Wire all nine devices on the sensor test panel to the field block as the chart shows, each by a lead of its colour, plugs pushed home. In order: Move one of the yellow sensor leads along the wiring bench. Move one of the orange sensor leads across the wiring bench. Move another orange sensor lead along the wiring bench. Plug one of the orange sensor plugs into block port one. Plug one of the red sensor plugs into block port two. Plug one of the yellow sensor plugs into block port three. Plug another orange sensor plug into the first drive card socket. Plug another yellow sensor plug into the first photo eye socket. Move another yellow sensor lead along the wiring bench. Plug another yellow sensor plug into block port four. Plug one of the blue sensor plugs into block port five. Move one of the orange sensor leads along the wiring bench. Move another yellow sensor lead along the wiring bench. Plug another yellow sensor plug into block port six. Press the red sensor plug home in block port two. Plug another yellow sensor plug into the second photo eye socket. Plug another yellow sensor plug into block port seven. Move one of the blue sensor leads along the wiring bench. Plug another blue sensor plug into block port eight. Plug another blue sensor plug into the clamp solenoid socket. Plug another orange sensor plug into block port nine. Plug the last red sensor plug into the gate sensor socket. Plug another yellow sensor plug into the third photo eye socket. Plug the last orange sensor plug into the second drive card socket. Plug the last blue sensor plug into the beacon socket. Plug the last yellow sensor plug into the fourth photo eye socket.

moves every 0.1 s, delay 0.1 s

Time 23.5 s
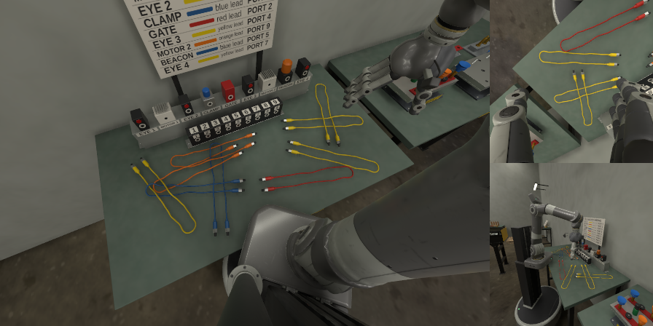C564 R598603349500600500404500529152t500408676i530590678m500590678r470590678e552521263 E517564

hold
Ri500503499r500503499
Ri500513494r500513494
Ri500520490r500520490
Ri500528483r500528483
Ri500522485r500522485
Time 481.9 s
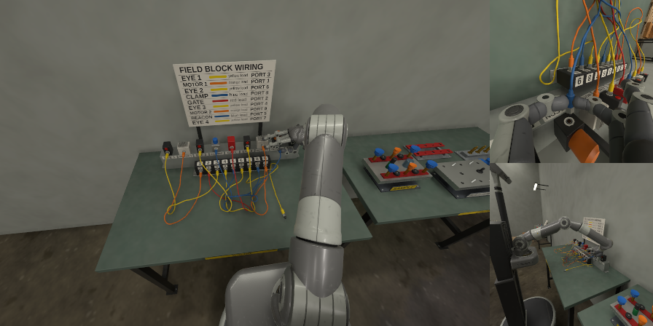C547 R547673434435576497425435493005t500483658i530597676m500512660r470599675e555584353 E492547

R501498507496497500500
R500498506
R498500506499499500500
R497501506
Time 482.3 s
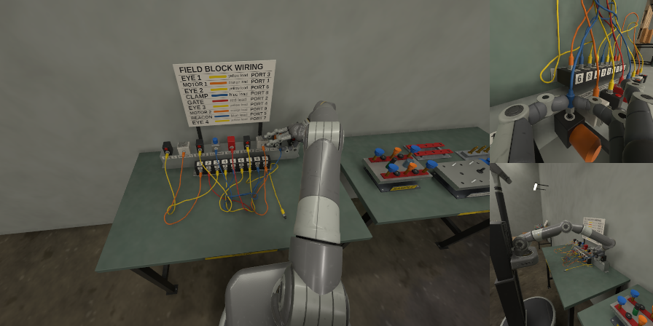C547 R547673436435576492425434493005t500483658i530597676m500512660r470599675e556590355 E492547

R498502507
R499500508
R499500510
R498500510
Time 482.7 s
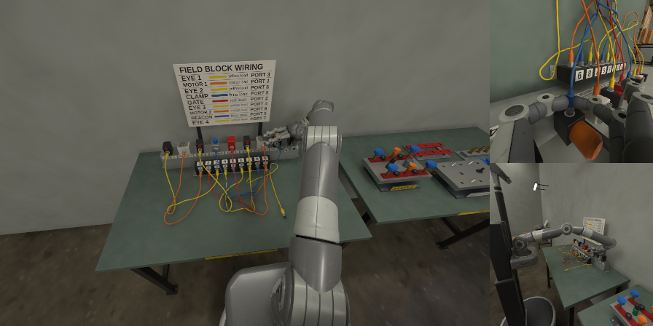C547 R546673440435576492425435493005t500483658i530597676m500512661r470599675e557596357 E492547

R498500509
hold
hold
hold
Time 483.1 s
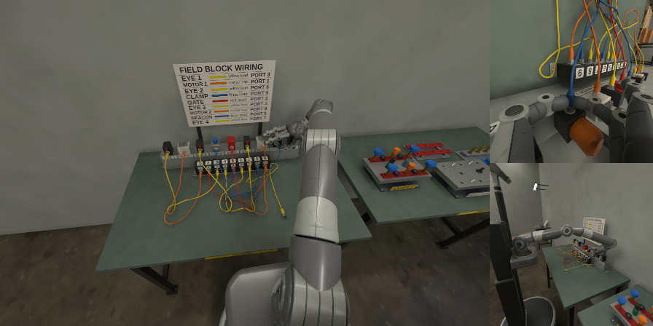C547 R546673441435575492425434493005t500483658i530597676m500512661r470599675e557598358 E492547

hold
R499499503
R499499500t500511494i500499500m500482489
Rt500504498m500493497
R499500500t500499500i500501500m500501500
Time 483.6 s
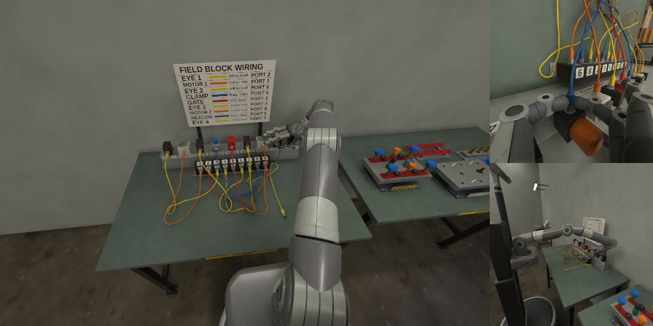C547 R546673440435576492425435493005t500483658i530596676m500512661r470599675e557596357 E492547

Rt500498500i500501500m500502500
Rt500496500m500504500
Rt500495500m500504500
Rt500490501i500513492m500510500r500512492
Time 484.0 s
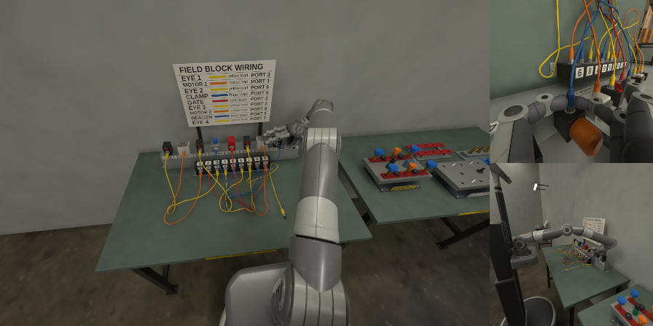C547 R546673440435575492425434493011t500480658i530597676m500515661r470599675e557597357 E492547

Rt500494500i500516490m500508500r500519488
Rt500497499i500516490m500505499r500519487
Rt500500499i500515489r500514490
Rt500501500i500512491
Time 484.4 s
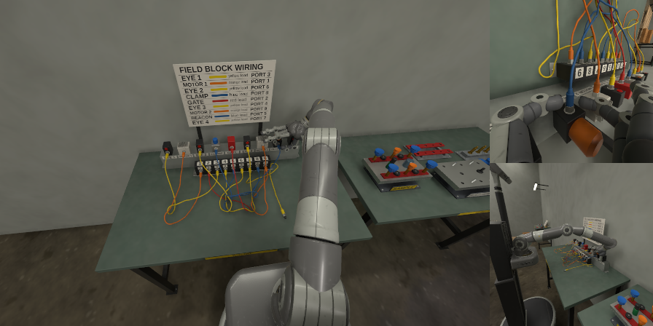C547 R546673440435575492425434493025t500474658i530613666m500522660r470618663e557597357 E492547

Ri500509493
R501499499i500505496r500505496
R502497497r500505496
R504495495
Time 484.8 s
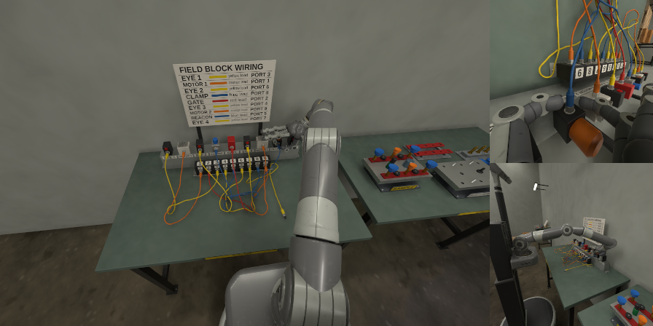C547 R546673440435575492425434493024t500475658i530624658m500522660r470622659e557595356 E492547

R507490487500500497500
R509486480500501494500
R506485476501504493500r500502498
R503489473501508492500e477449479
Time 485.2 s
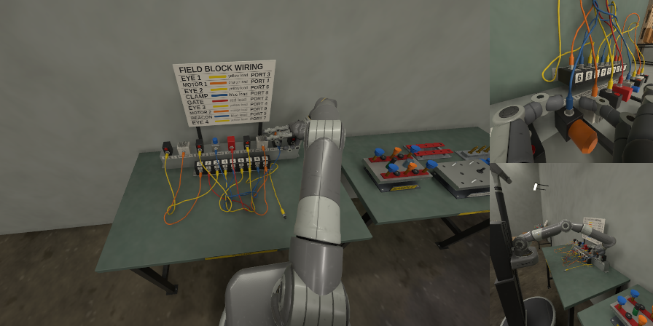C547 R549669435438578493422438494024t500475658i530624657m500522660r470623659e555585353 E492547

R502493473500512491500
R499498475499519492500
R499503476499524494500
R499505476499527495500
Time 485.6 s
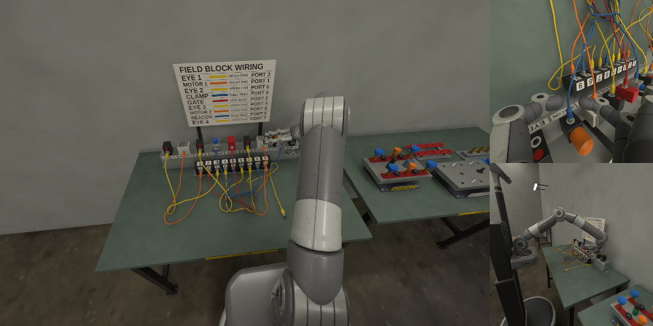C547 R550666424447585505416447510024t500475658i530624657m500522660r470623659e544563342 E492547

R498506474498532494500
R497507472498535494500e467469468
R496507471497538494500
R497506470496540495500
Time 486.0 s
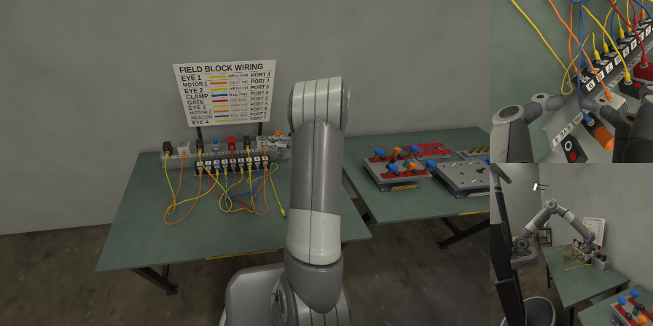C547 R549670411465589528431455556024t500475658i530624657m500522660r470623659e529546326 E492547

R497506471496539495500
R497505473495535496500
R496505476495532496500e466494479
R497505477495532497500e461500483
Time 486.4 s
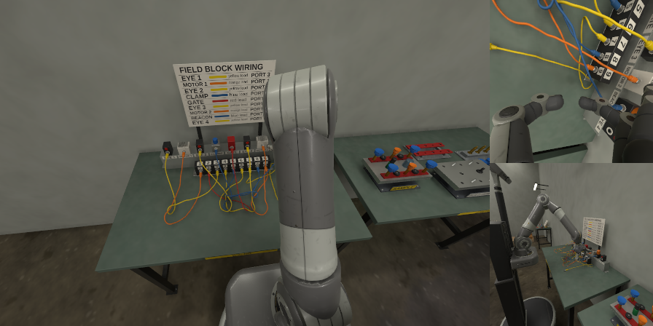C547 R548672399489593535473463589024t500475658i530624657m500522660r470623659e516539313 E492547

R496504477495532498500
R497504477494532498500
R497506477494533499500
R496507475494536500500e441527495
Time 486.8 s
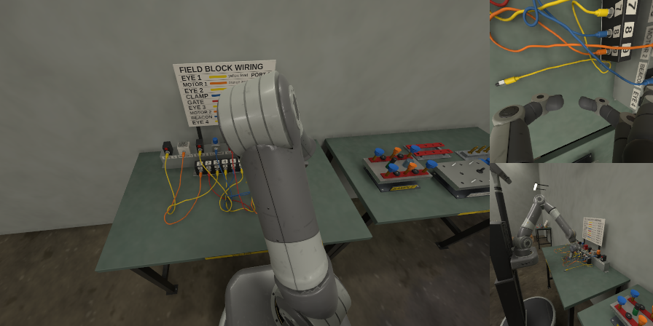C547 R548674389505595530513469594024t500475658i530624657m500522660r470623659e502541309 E492547

R496508472493539500500
R496511470493542501500
R496516468494544503500
R497519467494544505500
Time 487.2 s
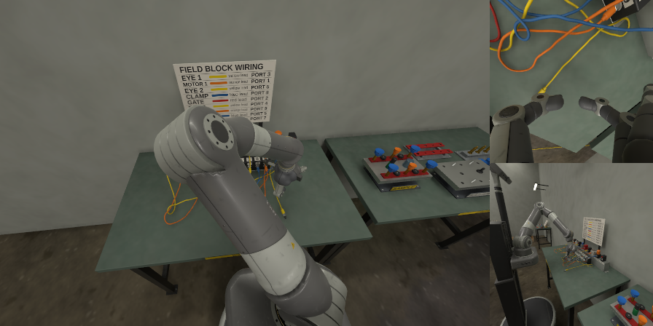C547 R546679374518598512572479566024t500475658i530624657m500522660r470623659e474558308 E492547

R497518470495540505500e477532512
R498514479497529504500
R498509487498518503500
R499505493498509501500
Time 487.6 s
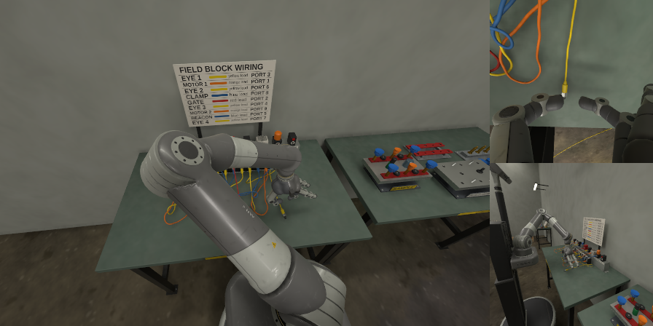C547 R545686362514599499597487520024t500475658i530624657m500522660r470623659e468568311 E492547

hold
hold
hold
R501505499500499501500
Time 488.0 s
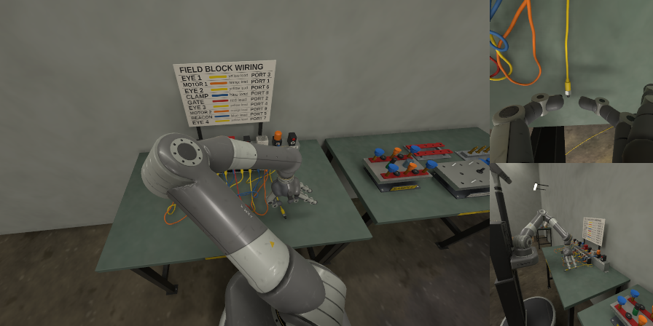C547 R545686361513599497598487515024t500475658i530624657m500522660r470623659e467569312 E492547

R501512499500498501500
R501521498500496500500
R501527497500495500500
R501527498500496500500
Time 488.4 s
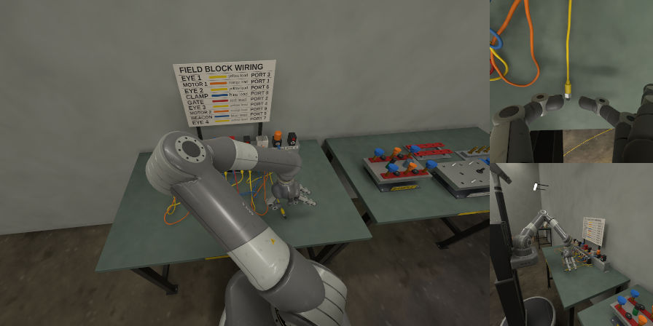C547 R545694360513599497597488520024t500475658i530624657m500522660r470623659e468572316 E492547

R500523499500497500500
R500517499
R500511500
R500507500
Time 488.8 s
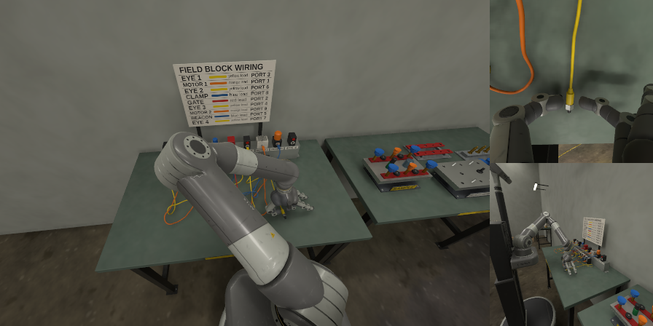C547 R545703360513599497597488523024t500475658i530624657m500522660r470623659e469576321 E492547

R500503500e498504501
R500501500e498503500
Re499502500
Rt500503500m500496500r500502498
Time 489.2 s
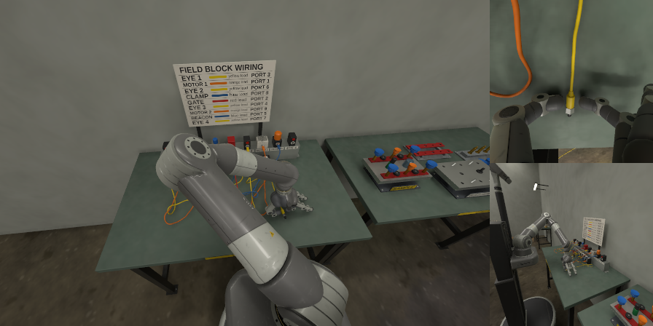C547 R545704360513599497597488523023t500476657i530624657m500522660r470623659e468577321 E492547

Rt500504500m500495500
hold
Rt500503501m500495500
Rt500503501m500495500
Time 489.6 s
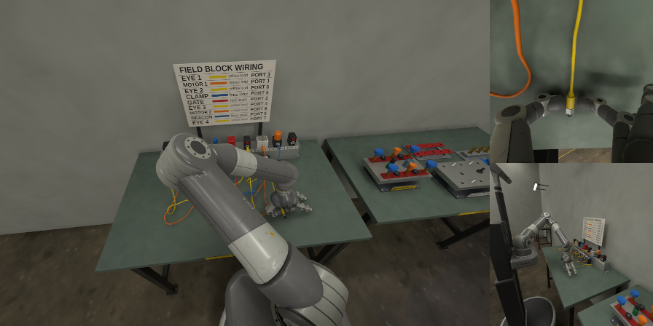C547 R545704360513599497597488523016t500479657i530624657m500518660r470622660e468577321 E492547

Rm500495500
Rt500503500m500495500
Rt500499500m500499500
Rt500504497i500497502m500492495r500501499
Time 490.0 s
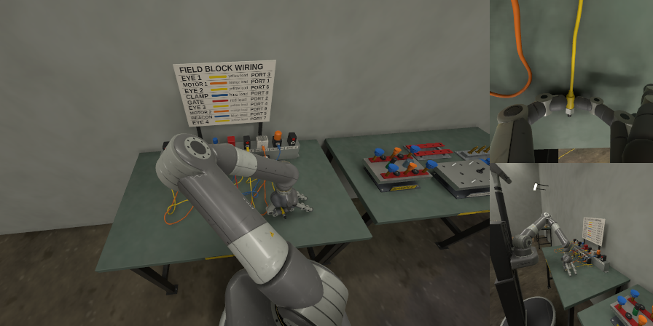C547 R545704360513599497597488523009t500481658i530624657m500514661r470622660e468577321 E492547

R500501500t500509495i500493506m500484490r500498502
Rt500513492i500493506m500479486r500494505
Ri500492506m500481488r500492506
Rt500513493i500492506m500480488r500491507
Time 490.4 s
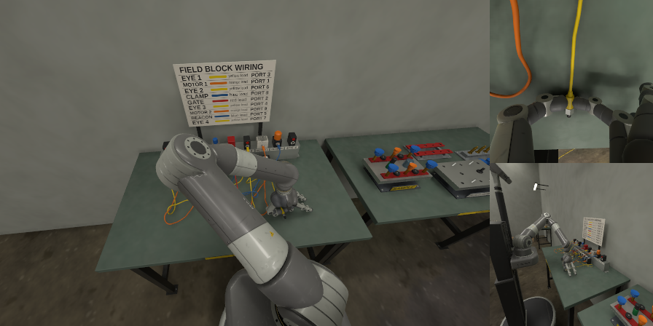C547 R545704360513599497597488523006t500482656i530618663m500512658r470618663e468577321 E492547

Ri500492506r500493505
Ri500492505r500493504
R500500500i500492505r500497502
R500495500i500493504m500479487r500495503
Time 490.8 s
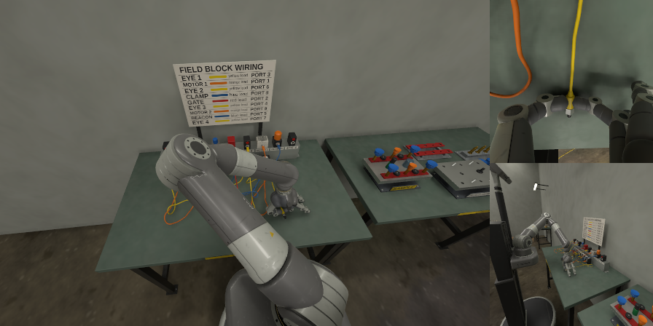C547 R545704360513599497597488523005t500483657i530608670m500512659r470608670e468577321 E492547

R501489500500499500500i500492504r500494503
R503481503501495499500t500513493r500496502
R506476507501489498500i500494503r500496502
R509475514501481496500i500495502r500495502
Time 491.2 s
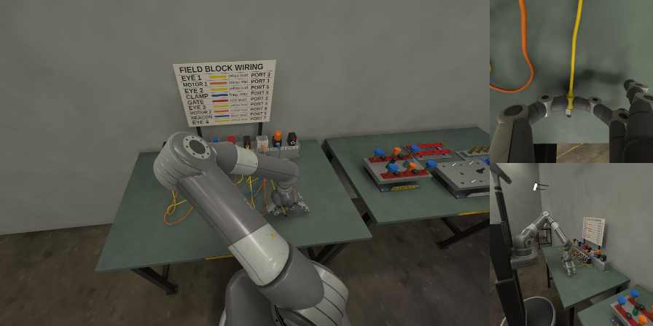C547 R546698361514599499595487529005t500483657i530599674m500512659r470603673e469571317 E492547

R513476519502473494500
R516477522504468494500e518474492
R518477522505466494500r500496502
R518477522505466495500
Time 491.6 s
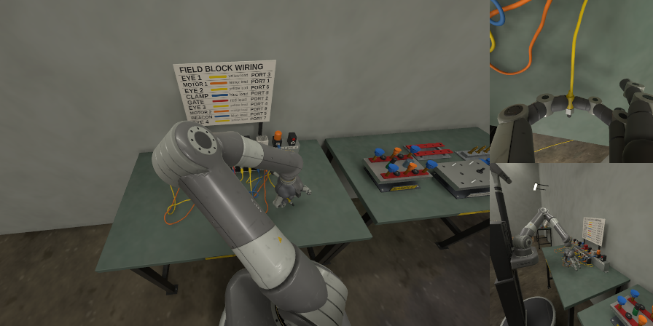C547 R552687370520597511573478565005t500483657i530595676m500512659r470597675e478559313 E492547

R517478523506467496500
R516479522507468497500
R515480520507470497500e557467490
R512484515505477498500
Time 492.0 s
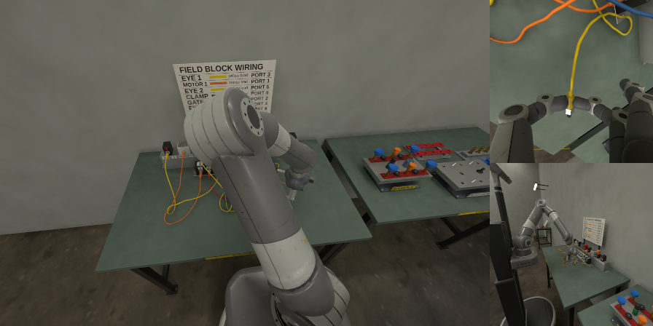C547 R560677380515594529530467590005t500483657i530595676m500512659r470594677e502542310 E492547

R507490510503485499500
R503495505502493500500
hold
hold
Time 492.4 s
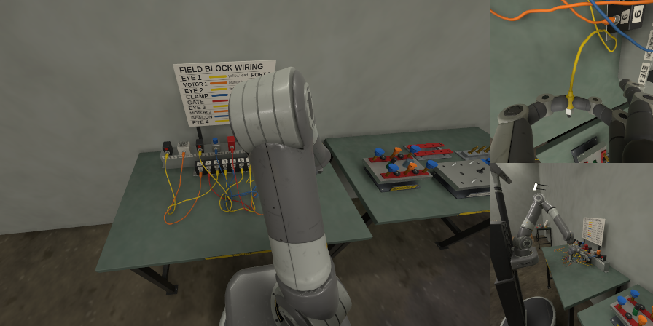C547 R562673384510593536512463592005t500483657i530595676m500512659r470594677e509538308 E492547

R499500500
hold
hold
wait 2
Re498504495
